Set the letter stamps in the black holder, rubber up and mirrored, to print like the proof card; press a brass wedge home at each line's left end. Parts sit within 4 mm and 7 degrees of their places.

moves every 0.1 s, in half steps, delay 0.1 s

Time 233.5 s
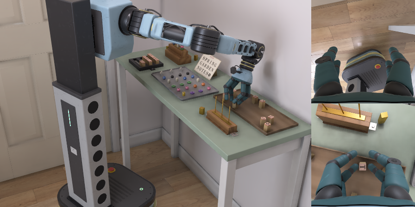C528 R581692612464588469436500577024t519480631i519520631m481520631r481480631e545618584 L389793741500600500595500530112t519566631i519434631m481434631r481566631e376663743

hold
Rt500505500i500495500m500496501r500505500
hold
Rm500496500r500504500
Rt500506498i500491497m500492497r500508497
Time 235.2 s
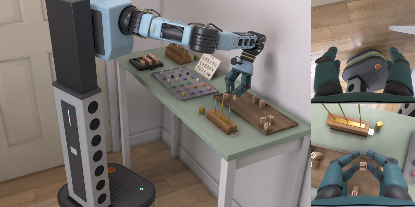C528 R581682612464588469436501577013t519485631i519515631m481516632r481484632e544616582 L389793741500600500595500530112t519566631i519434631m481434631r481566631e376663743

hold
R496496501
R492480507500504500500m500497499
R482462517500508500500
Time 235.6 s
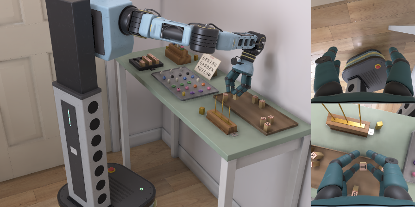C528 R581682612464588469436500577013t519485631i519515631m481516631r481484631e544616582 L389793741500600500595500530112t519566631i519434631m481434631r481566631e376663743

R460454543502518500500r500504499
R436458570502530500500m500496499
R414472596500540500500
R400484613500548502500r500504498
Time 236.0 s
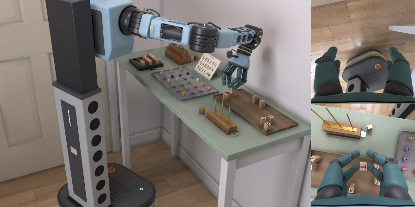C528 R576676618462589473443500582013t519485631i519515631m481516631r481484631e543614580 L389793741500600500595500530112t519566631i519434631m481434631r481566631e376663743

R390492621502552502500m500496498
R387496625502554502500
R387498625503554503500
R387498625503554503500
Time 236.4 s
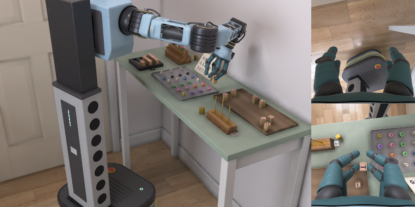C528 R559674639457589484468501595014t519485631i519515631m481515631r481485631e544615582 L389793741500600500595500530112t519566631i519434631m481434631r481566631e376663743

R389498625503554503500
R389498627503556503500
R389498627503556503500m500496499e527514547
R389500625503554503500e529514557
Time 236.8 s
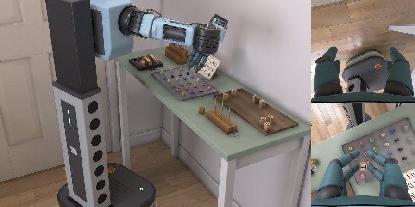C528 R540674661454589499499501600014t519485631i519515631m481515631r481485631e547618587 L389793741500600500595500530112t519566631i519434631m481434631r481566631e376663743

R391498626503554503500
R389498625503554503500
R389498625504554501500
R389498625504554501500
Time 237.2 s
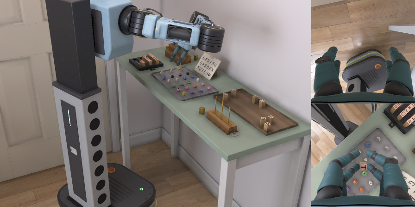C528 R522674683456589513530501595014t519485631i519515631m481516631r481485631e553621599 L389793741500600500595500530112t519566631i519434631m481434631r481566631e377663743

R391498624504554501500m500495499r500505499e516526626
R391498624504556501500e507520637
R391498624506554501500e495516646
R391498624506554501500
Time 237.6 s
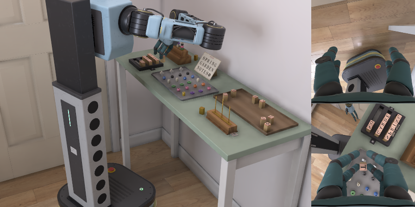C528 R504674704462589526558501581014t519485631i519515631m481515631r481485631e556625620 L389793741500600500595500530112t519566631i519434631m481434631r481566631e376663743

R391502624504554501500
R395512618504552501500
R408532603504546499500
R428552579504536499500
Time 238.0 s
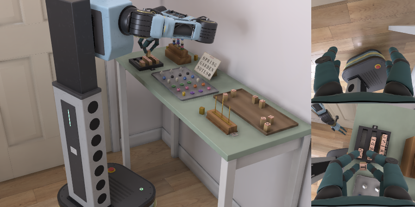C528 R486675726473589537581500559014t519485631i519515631m481515631r481485631e551629647 L389793741500600500595500530112t519566631i519434631m481434631r481566631e376663743

R457560546504522499500
R479556520
R495538503504504501500e491514504
hold
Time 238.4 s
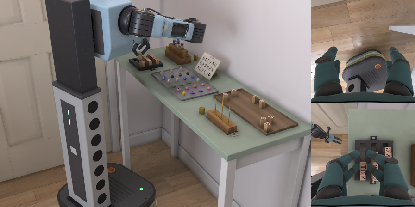C528 R477684737479589542589499546014t519485631i519515631m481515631r481485631e542634659 L389793741500600500595500530112t519566631i519434631m481434631r481566631e376663743

hold
hold
hold
Rm500494498
hold
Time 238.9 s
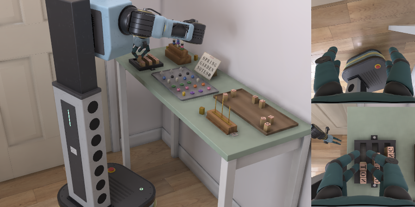C528 R477687737479588543589499545014t519485631i519515631m481515631r481485631e542635659 L389793741500600500595500530112t519566631i519434631m481434631r481566631e376663743

R501498496
hold
R501498496
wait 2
R501506494r500506498
R504512491502500498500
R504516491
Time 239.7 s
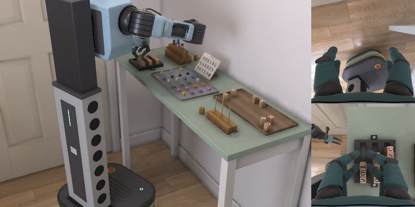C528 R477687737479588543589499545014t519485631i519515631m481515631r481485631e542635659 L389793741500600500595500530112t519566631i519434631m481434631r481566631e376663743

R502516492
R501514494
R501512494
R502510492
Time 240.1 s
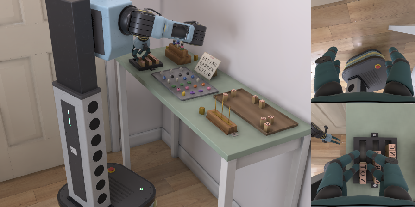C528 R477690736480588544589498545014t519485631i519515631m481515631r481485631e542636658 L389793741500600500595500530112t519566631i519434631m481434631r481566631e376663743

R504506493
R501506494
R501506496
hold
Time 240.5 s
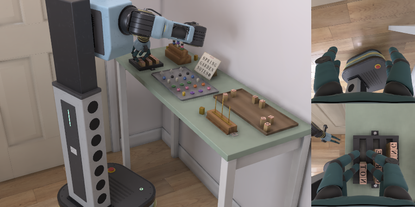C528 R478691735480588544589498545014t519485631i519515631m481515631r481485631e543637657 L389793741500600500595500530112t519566631i519434631m481434631r481566631e376663743

hold
Rm500494498
hold
Rm500494498
Rt500498500i500502500m500496498r500504498
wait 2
Rm500497498
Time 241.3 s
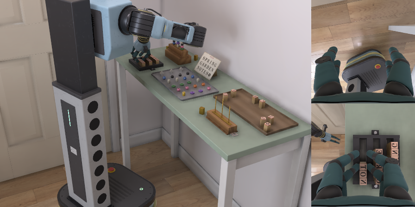C528 R478692735480588544589498545016t519484631i519516631m481515631r481485631e543638657 L389793741500600500595500530112t519566631i519434631m481434631r481566631e376663743

Rt500497500i500504500m500500498r500500498
Rm500501498r500499498
Rt500497500m500502499r500498499
Rr500498500
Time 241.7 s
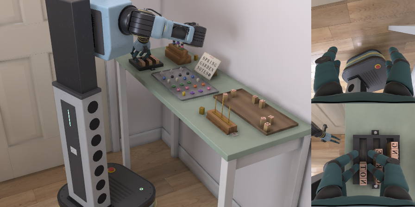C528 R478692735480588544589498545021t519481631i519519631m481516630r481484630e543638657 L389793741500600500595500530112t519566631i519434631m481434631r481566631e376663743

Rm500502501r500497501
Rm500502502
R500496498m500502502
R500476498r500499501
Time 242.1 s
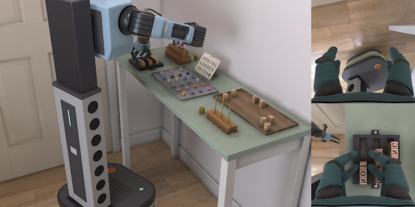C528 R478692735480588544589498545024t519480631i519520631m481519630r481481630e543638657 L389793741500600500595500530112t519566631i519434631m481434631r481566631e376663743

R506452491500496500500r500499501
R526434467500478500500
R552434438500454500500
R581450407498430500500
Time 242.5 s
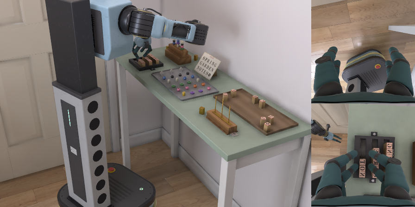C528 R480684732477588542586498551025t519480631i519520631m481520631r481480631e545635655 L389793741500600500595500530112t519566631i519434631m481434631r481566631e376663743

R601470385498414500500
R609486372498406502500
R612494369498402502500e525476373
R615498367498402502500e514474388
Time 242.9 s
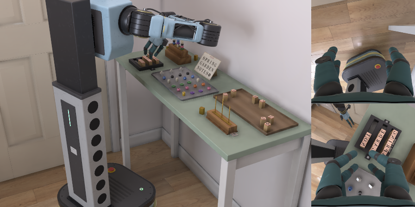C528 R496679713461588526552497585025t519480631i519520631m481520631r481480631e554628635 L389793741500600500595500530112t519566631i519434631m481434631r481566631e376663743

R615500367498400502500
R617500366498400502500
R617498366496400499500
R619500366496400499500
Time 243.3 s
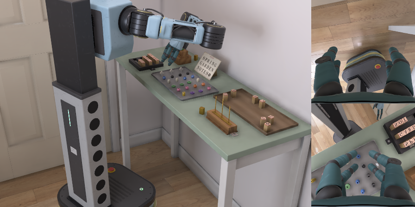C528 R516679690453588501496497600025t519480631i519521631m481520631r481480631e556624616 L389793741500600500595500530112t519566631i519434631m481434631r481566631e376663743

R619500366496400499500
R621500367496400499500
R623500367495400497500e490480451
R623500367495400497500e488480452
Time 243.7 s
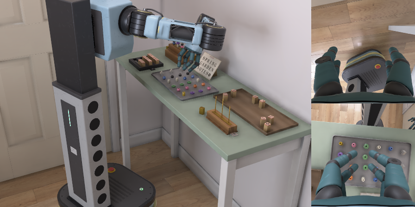C528 R537679667461589475442497582025t519480631i519521631m481520631r481480631e554622606 L389793741500600500595500530112t519566631i519434631m481434631r481566631e376663743

R624498369495400497500e484476443
R624500369497400497500
R624502371497402497500
R614512381497410497500
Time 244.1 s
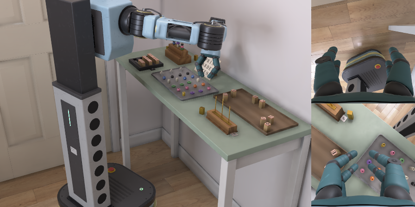C528 R559679645482589458407498536025t519480631i519521631m481520631r481480631e552618596 L389793741500600500595500530112t519566631i519434631m481434631r481566631e376663743

R598524398497422497500
R569538429497444495500
R540544457499466496500
R517532479498484498500
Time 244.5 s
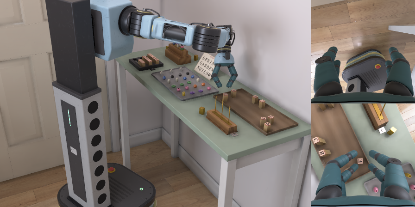C528 R575684629501589454400499495025t519480631i519521631m481520631r481480631e547617586 L389793741500600500595500530112t519566631i519434631m481434631r481566631e376663743

R506516491
R501504496
R498500498500498498500
hold
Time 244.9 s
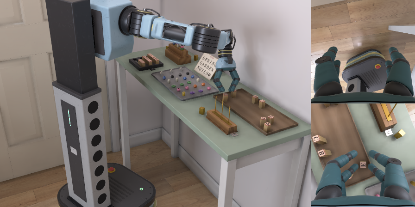C528 R576687627504588453400499491025t519480631i519521631m481520631r481480631e546617585 L389793741500600500595500530112t519566631i519434631m481434631r481566631e376663743

hold
R498506498
R498512498
R498522498500498500500
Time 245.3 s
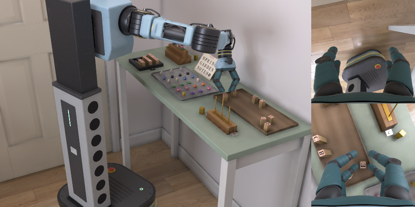C528 R576687627505588453400500490025t519480631i519521631m481520631r481480631e546617585 L389793741500600500595500530112t519566631i519434631m481434631r481566631e376663743

R498526498
R498524500
R498518500
R498510500500500498500
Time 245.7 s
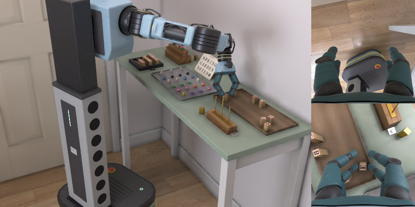C528 R576692627505588453401500489025t519480631i519521631m481520631r481480631e546618586 L389793741500600500595500530112t519566631i519434631m481434631r481566631e376663743

R498504500
hold
Rt500505500i500495500m500495500r500505500
Rt500508497i500489496m500489496r500511496
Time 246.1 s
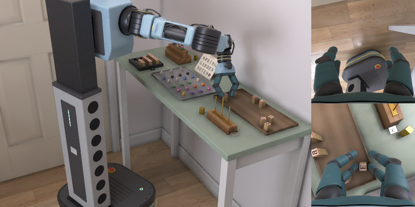C528 R576693627505588453401501489025t519480631i519520631m481520631r481480631e546618586 L389793741500600500595500530112t519566631i519434631m481434631r481566631e376663743

Rt500504500i500495500m500496500r500504500
Rt500508497i500487495m500487495r500512495
Rt500514494i500479490m500476489r500523489
Rt500515493i500478488m500474486r500526487
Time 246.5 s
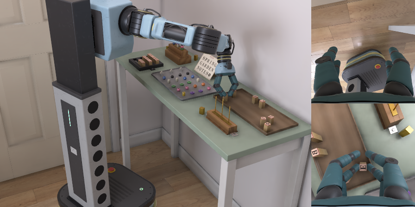C528 R576693627505588453401501489005t519488629i519510629m481514631r481485630e546618586 L389793741500600500595500530112t519566631i519434631m481434631r481566631e376663743

Rt500494503i500509504m500501501r500500501
R498492500m500502501
R498482500t500493503r500500501
R498466500
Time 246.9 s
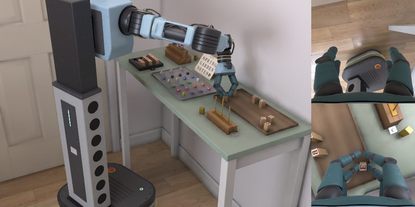C528 R576692627505588453401501489008t519487630i519511630m481516631r481484631e546618586 L389793741500600500595500530112t519566631i519434631m481434631r481566631e376663743

R498456500
R498452498
R500456498m500499500r500502500
R498470498
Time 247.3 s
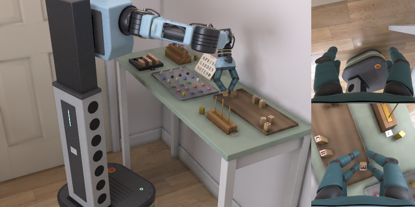C528 R576685627506588454401501489013t519485631i519514631m481516632r481484632e545617584 L389793741500600500595500530112t519566631i519434631m481434631r481566631e376663743

Rm500498499
hold
Rr500502499
Rm500498499
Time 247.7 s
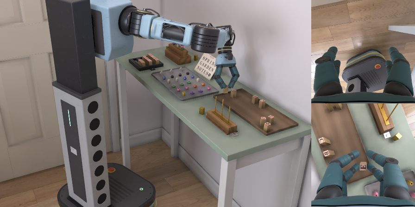C528 R576682627505588454401501489013t519485631i519515631m481516631r481484632e545616583 L389793741500600500595500530112t519566631i519434631m481434631r481566631e376663743

Rm500497499
hold
R498500502r500503499
hold
hold
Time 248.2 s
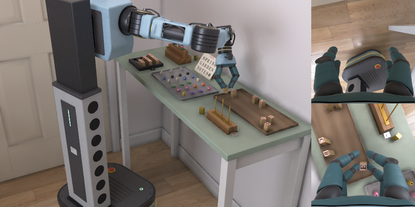C528 R576682627505588453401501489013t519485631i519515631m481516631r481484631e545616584 L389793741500600500595500530112t519566631i519434631m481434631r481566631e376663743

Rm500497499
hold
Rm500496499
hold
R493488503500502500500
R488470508500508500500
R469456528500522500500r500504498
R443454553500540500500
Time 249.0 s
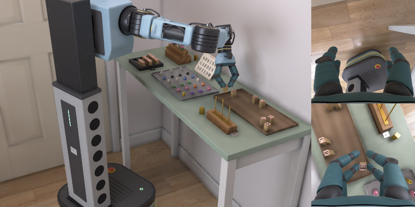C528 R576681628505588453400501491013t519485631i519515631m481516631r481484631e545616584 L389793741500600500595500530112t519566631i519434631m481434631r481566631e376663743

R419464583500560500500
R398478603500576500500m500496499
R387490615500584502500e536512577
R380496619500588502500e532508579
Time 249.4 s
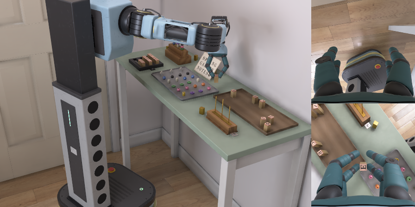C528 R564674640492589454402501521014t519485631i519515631m481516631r481485631e550617591 L389793741500600500595500530112t519566631i519434631m481434631r481566631e376663743

R380498621500590502500r500504499
R379498623500592502500m500495499
R381498624502592502500
R381498626502592502500
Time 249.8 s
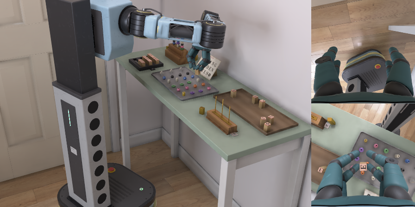C528 R543674661471589464425502567014t519485631i519515631m481516631r481485631e554619604 L389793741500600500595500530112t519566631i519434631m481434631r481566631e376663743

R383500626503592503500
R383500626503592503500e506514559
R385500625503592503500e503510562
R385498625503592503500r500505499e500510567
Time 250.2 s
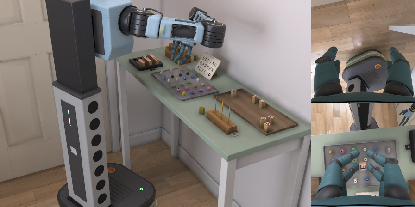C528 R523674683457589484470502595014t519485631i519515631m481515632r481484631e556622616 L389793741500600500595500530112t519566631i519434631m481434631r481566631e376663743

R387498627503592503500e498508573
R387498625503592503500e492510584
R389498625504590501500e485508599
R389496625504590501500m500495498e476504609
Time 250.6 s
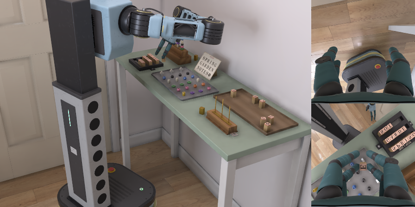C528 R504674705455589508522502597014t519485631i519515631m481515632r481484631e556624629 L389793741500600500595500530112t519566631i519434631m481434631r481566631e376663743

R391500624504590501500e466502618
R392506622503590503500e450502628
R400522611506584501500
R417542592506570501500
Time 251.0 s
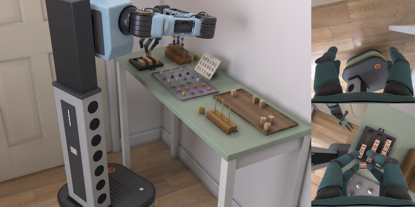C528 R486675727466589529568503573014t519485631i519515631m481515631r481484631e550624650 L389793741500600500595500530112t519566631i519434631m481434631r481566631e376663743

R441556563506550501500
R469558532r500506498
R488548510m500496498
hold
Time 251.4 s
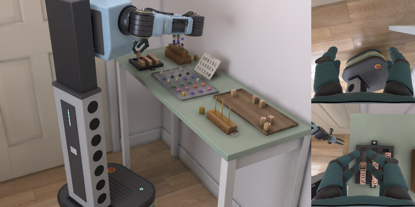C528 R475683741477589540588502547014t519485631i519515631m481515631r481484631e541628664 L389793741500600500595500530112t519566631i519434631m481434631r481566631e376663743

hold
R500502498
Rm500495498
hold
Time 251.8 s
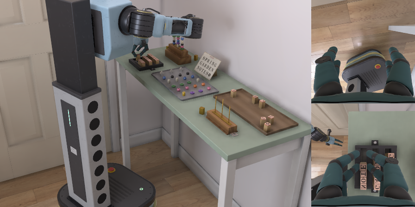C528 R474686741477588541589502546014t519485631i519515631m481516631r481485631e540630664 L389793741500600500595500530112t519566631i519434631m481434631r481566631e376663743

hold
hold
R501498496
hold
Rm500495499
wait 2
